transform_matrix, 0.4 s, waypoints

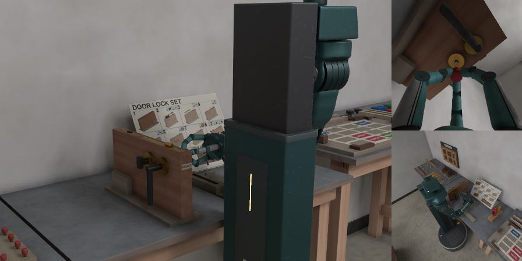R -120 368 155, -100 -6 -2, 0 -27 96, 18, tips 0 -18 151, 14 8 151, -15 9 151. Base. Camera -981 -899 592, 56 80 -23, 82 -58 0
matrix: 0.062 -0.002 -0.998 -0.120 -0.962 -0.266 -0.059 0.368 -0.265 0.964 -0.019 0.155; gripper: 0.018; thumb: 0.000 -0.018 0.151; index: 0.014 0.008 0.151; middle: -0.015 0.009 0.151
base: 0.000 0.000 0.000

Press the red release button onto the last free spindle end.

matrix: 0.053 0.015 -0.999 -0.131 -0.965 -0.257 -0.055 0.367 -0.258 0.966 0.001 0.156; gripper: 0.019; thumb: 0.000 0.010 0.134; index: -0.018 -0.012 0.124; middle: 0.018 -0.013 0.123
